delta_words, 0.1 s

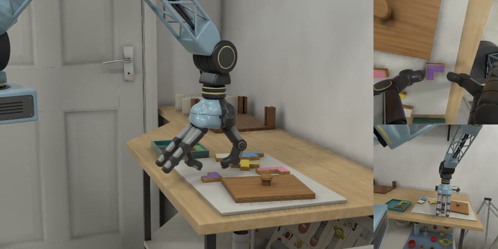R 60 393 1434, -3 100 -1, -95 -3 -30, 48, tips 0 -37 158, 30 125 157, 0 35 161, -30 125 157. Camera 438, 0 19 98, 100 1 0

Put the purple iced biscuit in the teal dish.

R down 5 away 1 cw 1 close 1t500500500i500501500m500500500r500501500
